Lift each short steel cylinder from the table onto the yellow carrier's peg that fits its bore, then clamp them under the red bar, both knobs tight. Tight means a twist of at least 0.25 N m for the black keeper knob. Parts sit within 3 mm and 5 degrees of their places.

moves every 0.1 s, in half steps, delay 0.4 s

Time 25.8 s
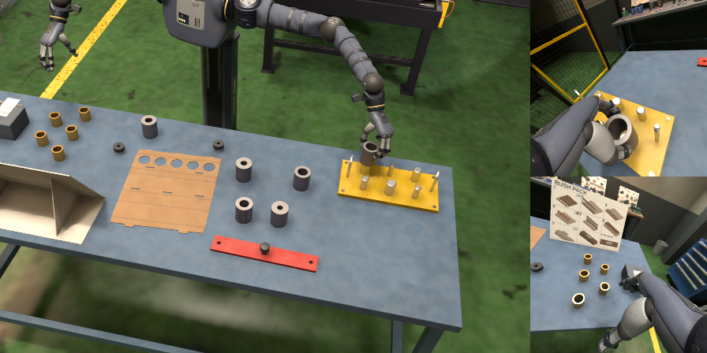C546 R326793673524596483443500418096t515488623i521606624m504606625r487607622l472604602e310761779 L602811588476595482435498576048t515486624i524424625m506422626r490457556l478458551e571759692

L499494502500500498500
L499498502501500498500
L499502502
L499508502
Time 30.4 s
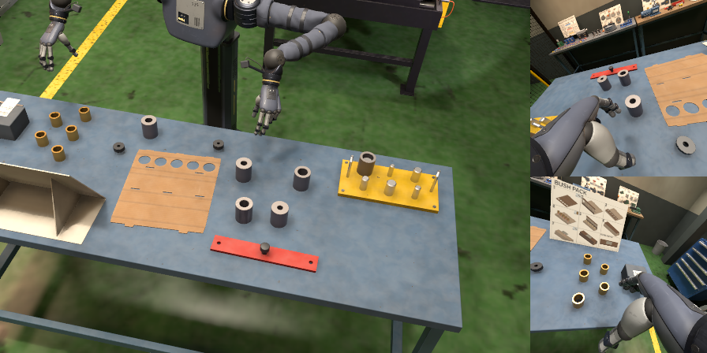C546 R326793673524596483443500418096t515488623i521606624m504606625r487607622l472604602e310761779 L502804610470595496483499599079t515500624i524407625m506406626r490460566l479461560e572758692

L392500523500522502500
L392500523500522502500
L392500523500520500500e436508426
L392500523500520500500
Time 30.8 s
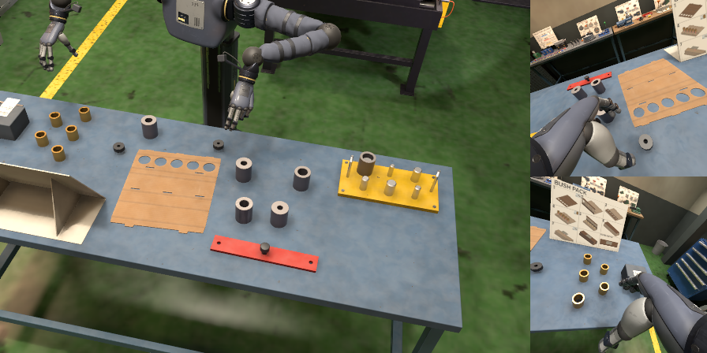C546 R326793673524596483443500418096t515488623i521606624m504606625r487607622l472604602e310761779 L478804615470595500501500600079t515500624i524407625m506406626r490460566l479461560e565761678

L392498523498518500500
L392502523500516502500
L394504523500516502500
L394510523498512500500e409510449
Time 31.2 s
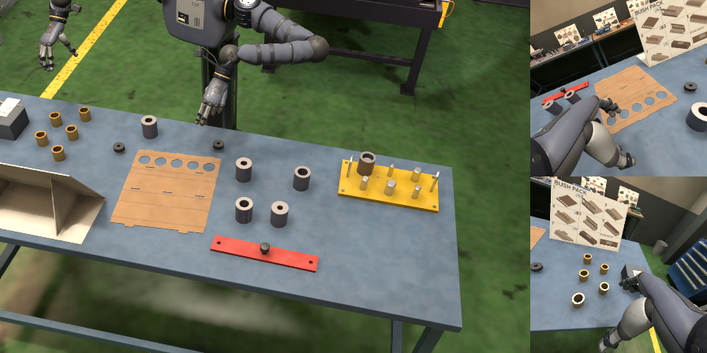C546 R326793673524596483443500418096t515488623i521606624m504606625r487607622l472604602e310761779 L455805620470595506517499599079t515500624i524407625m506406626r490460566l479461560e553764662

L394516523498508500500e402510455
L400528521e400514464
L412540520500502500500e413522475
L442546515
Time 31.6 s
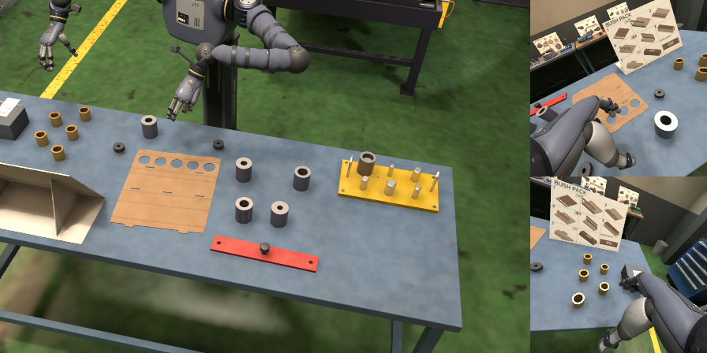C546 R326793673524596483443500418096t515488623i521606624m504606625r487607622l472604602e310761779 L429805626471595510531500595079t515500624i524407625m506406626r490460566l479461560e529767646

L473546507
L492530502
hold
hold
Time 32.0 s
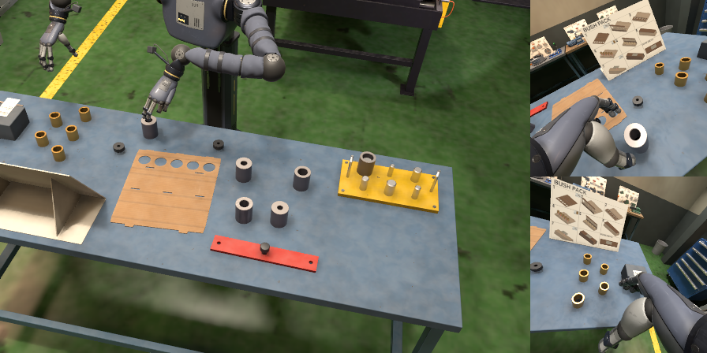C546 R326793673524596483443500418096t515488623i521606624m504606625r487607622l472604602e310761779 L408812631471595510534500594079t515500624i524407625m506406626r490460566l479461560e511771640

hold
hold
L502500500
L503502497
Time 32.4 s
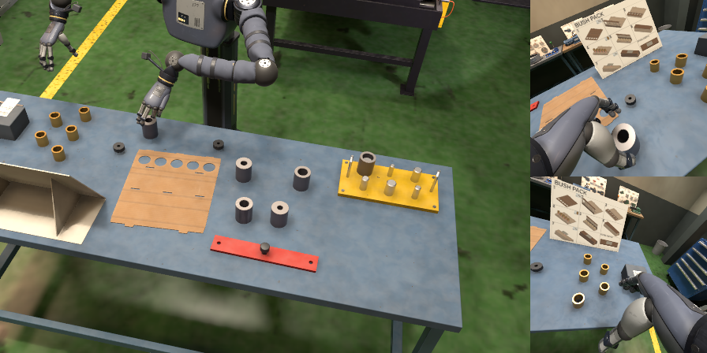C546 R326793673524596483443500418096t515488623i521606624m504606625r487607622l472604602e310761779 L406817631471595510534500594079t515500624i524407625m506406626r490460566l479461560e510773640

hold
hold
hold
L502514500t500492500i500508500m500508500
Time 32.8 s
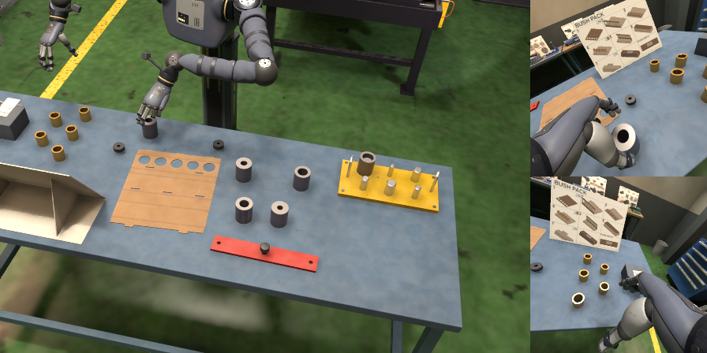C546 R326793673524596483443500418096t515488623i521606624m504606625r487607622l472604602e310761779 L406817631471595510533500594079t515500624i524407625m507406626r490460566l479461560e510773640

L502530500t500488500i500512500m500511500
L500536500t500488500i500512500m500511500
L500536502t500489500i500512500m500512500
L500534500t500490500i500512500m500513500
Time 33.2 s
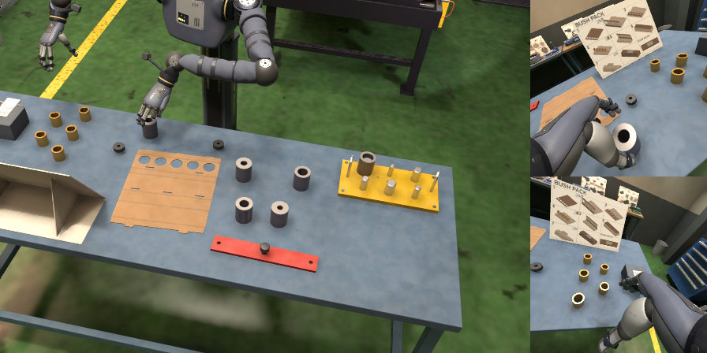C546 R326793673524596483443500418096t515488623i521606624m504606625r487607622l472604602e310761779 L407818631471595510534500594079t515500624i524407625m507406626r490460566l479461560e510773640

L502530500t500503500i500512500m500513499
L500520500t500493499i499502499m500503498l500500499e502502500
Lt501474495i498508498m499509496r500499498l500500498
Lt503457489i498514496m499513495r500500497l501500497
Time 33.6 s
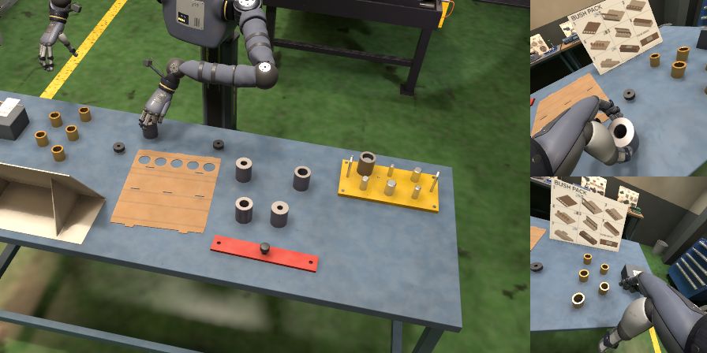C546 R326793673524596483443500418096t515488623i521606624m504606625r487607622l472604602e310761779 L407825631471595510534500594052t515488625i524422626m506420626r490460566l479461560e510777641

Lt504455487i498518496m499517495r500500497
Lt504455486i498521495m500521494r500500497l501499497
Lr500500497
Lr500500497l500500498
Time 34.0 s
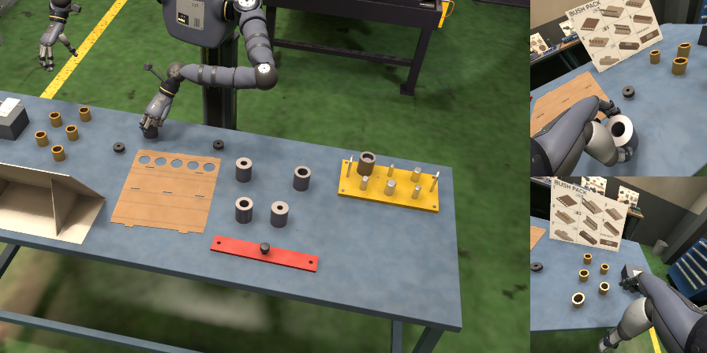C546 R326793673524596483443500418096t515488623i521606624m504606625r487607622l472604602e310761779 L407828631471595510534500594050t515488624i524424625m506423625r490460565l479461559e510778641

Lr500500497l500500498
hold
Li497521495r500499497l500499498
L500498500
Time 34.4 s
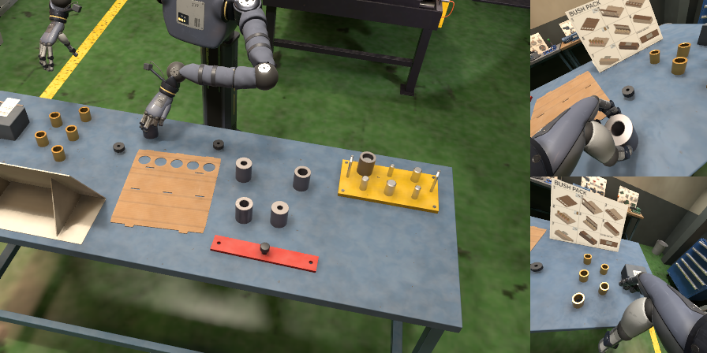C546 R326793673524596483443500418096t515488623i521606624m504606625r487607622l472604602e310761779 L407828631471595510534500594048t515487624i524425625m506423625r490460561l479461555e510778641

L500494500
L500476498r499499499l500499499
L501454498500500502500
L500426500
L500412502r500499499l500499499
L500396502e496448493
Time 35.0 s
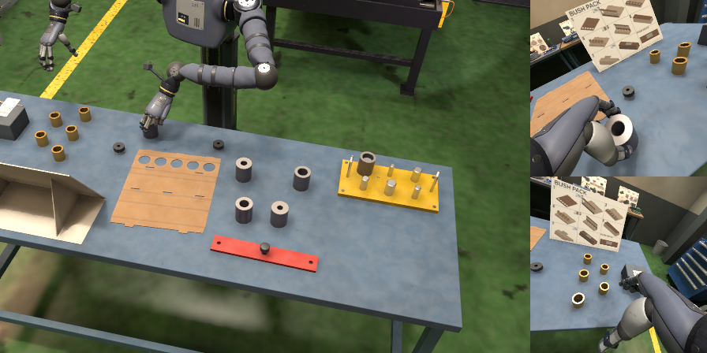C546 R326793673524596483443500418096t515488623i521606624m504606625r487607622l472604602e310761779 L407828631471595510533500594048t515487624i524424625m506423625r491459557l479460552e510778641

L500396502e494444493
L500404502e493450496
L502416501e493460498
L502430500e495466497
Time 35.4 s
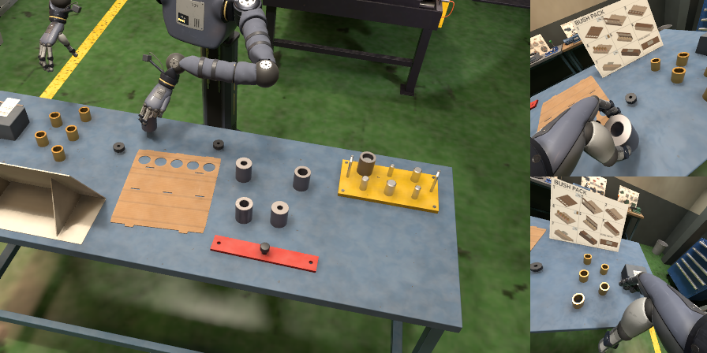C546 R326793673524596483443500418096t515488623i521606624m504606625r487607622l472604602e310761779 L407816630470595511533500594048t513486624i524424625m506422626r490458557l478459552e511773640

L502448501t507456486r500499500e494476500
L500468502e498488499
Le498494500
hold
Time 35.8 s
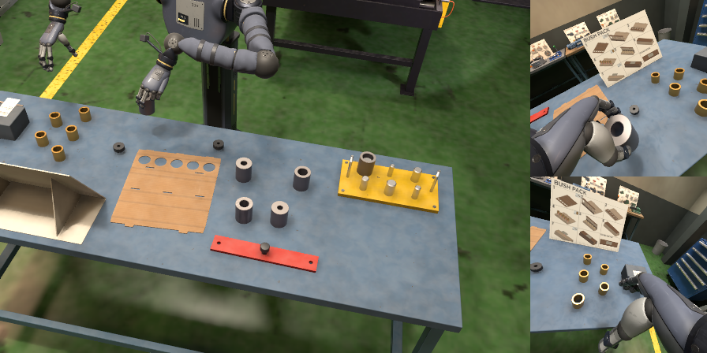C546 R326793673524596483443500418096t515488623i521606624m504606625r487607622l472604602e310761779 L407795631470595511533500594048t513486624i524424625m506422626r490458556l478458551e510761639

hold
hold
hold
hold
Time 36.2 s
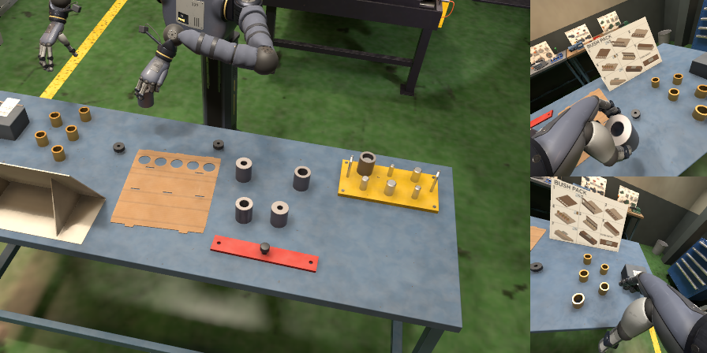C546 R326793673524596483443500418096t515488623i521606624m504606625r487607622l472604602e310761779 L407791631471595511534500594048t514486624i524424625m506422626r490457556l478458551e509760639

L503492503
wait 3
B500500502
B500500508
B500500516
B500500525
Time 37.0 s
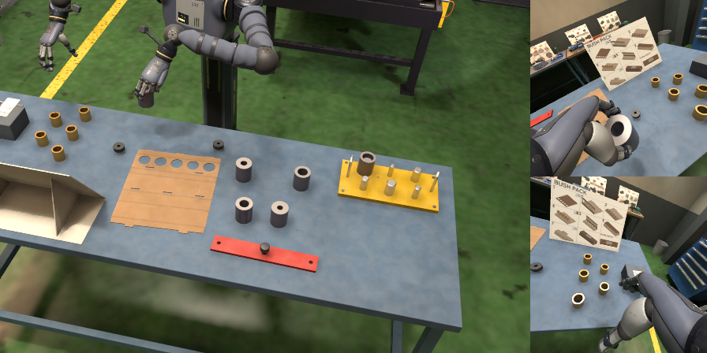C546 R326793673524596483443500418096t515488623i521606624m504606625r487607622l472604602e310761779 L407791631470595511533500594048t514486624i524424625m506422626r490457556l478458551e509760639

R504498501 B500500533
B500500541
R502498500 L504492501 B500500548
R502498500 B500500555
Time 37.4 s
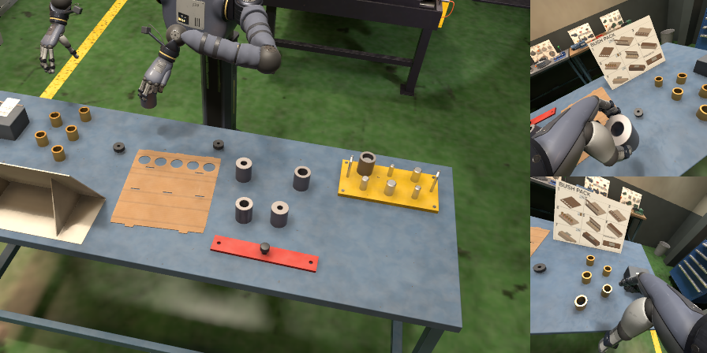C546 R328793669524596484446500416096t515488623i521606624m504606625r487607622l472604602e309761776 L411791630470595510530500595048t514486624i524424625m506422626r490457556l478458551e512760640

B500500561
B500500567
B500500571
R503498503 L503492503 B500500575
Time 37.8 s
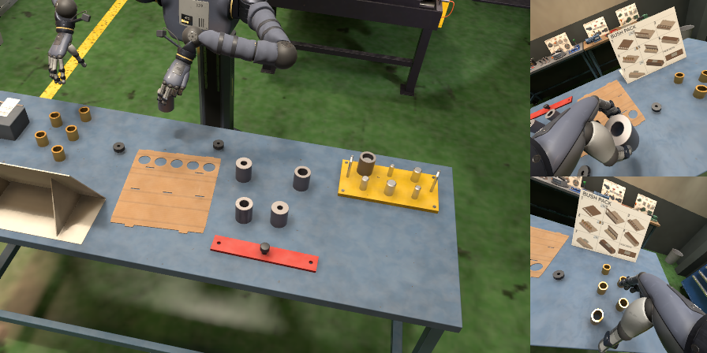C546 R344793651527596488459500409096t515488623i521606624m504606625r487607622l472604602e309761753 L431791625469595505516500599048t514486624i524424625m506422626r490457556l478458551e530760652

L503492503 B500500578
B500500581
R500498502 Lt507456485i497523494 B500500583
B500500584
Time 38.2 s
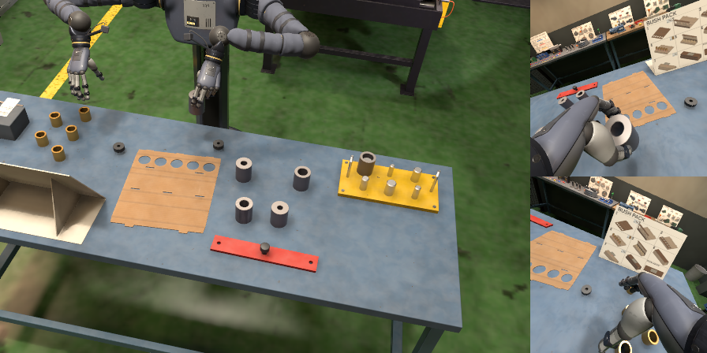C546 R366793634528596493476500403096t515488623i521606624m504606625r487607622l472604602e311761731 L456791624469595499498500600048t514486624i524424625m506422626r490457556l478458551e546760666

B500500583
B500500582
B500500580
B500500577
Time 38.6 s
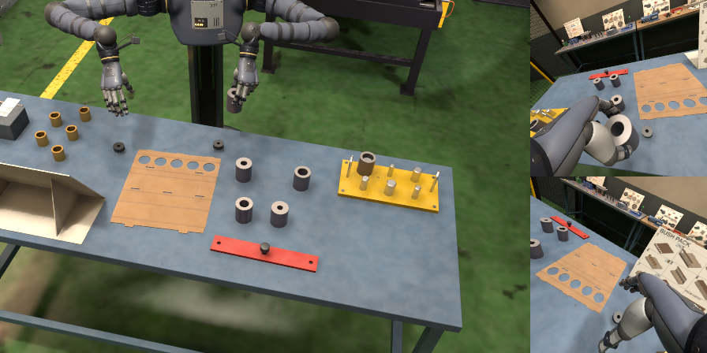C546 R399793617529596500501500400096t515488623i521606624m504606625r487607622l472604602e322761699 L489791629470595492473500596048t515486624i524424625m506423626r490457556l478458551e566760692

B500500573
Lt504456486 B500500569
B500500563
B500500557
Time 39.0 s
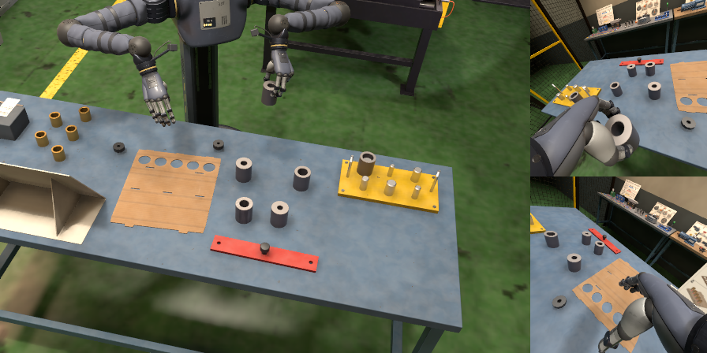C546 R439793608528596508528500404096t515488623i521606624m504606625r487607622l472604602e346761663 L523791645473595484448500586048t516486624i523424625m506423626r490457556l478458551e581760730

B500500551
R494498501 B500500544
B500500536
L496492501 B500500528
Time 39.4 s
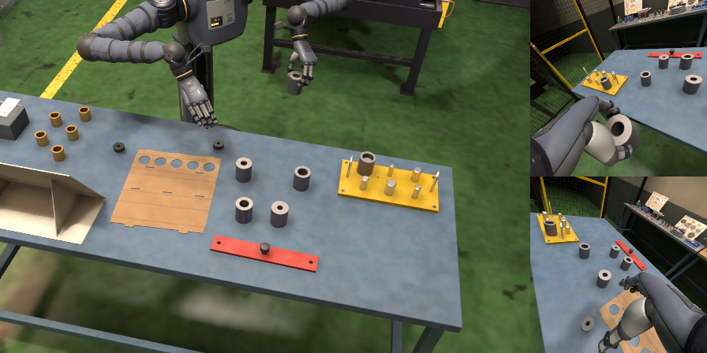C546 R469793609526596513546500411096t515488623i521606624m504606625r487607622l472604602e367761645 L544791661477595479433500574048t516486624i523424625m506423626r490457556l478458551e584760755

R496500501 B500500519
B500500511
L498494499 B502500504
R496498501 B508500500
